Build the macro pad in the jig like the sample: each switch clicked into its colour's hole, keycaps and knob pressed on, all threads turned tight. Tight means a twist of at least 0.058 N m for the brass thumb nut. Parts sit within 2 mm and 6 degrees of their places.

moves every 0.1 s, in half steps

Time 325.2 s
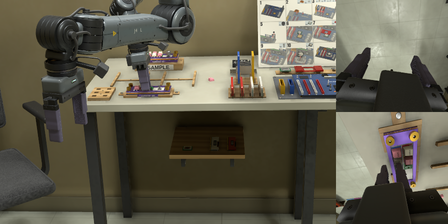C520 R476646701512599500510499600020e504547758 L441614532500600500537500593094e500571599

R517524505
R511512502
R504500499
R500490500
R500484500e491490506
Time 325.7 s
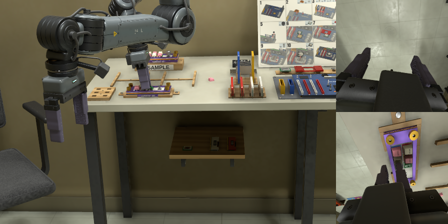C520 R476644701513599499510500599021e504547758 L442614532500600500537500593094e500571599

R500488500
hold
hold
R500500500
R496498499500500500504
R481488497500504502500
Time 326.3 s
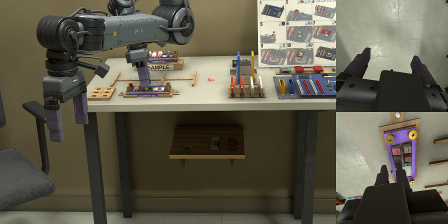C520 R476643701513599499510500599021e503546759 L442614532500600500537500593094e500571599

R464480494501510504500
R437484491501518508500
R414494487502522512500
R401498484503528514500
R397500484503532516500
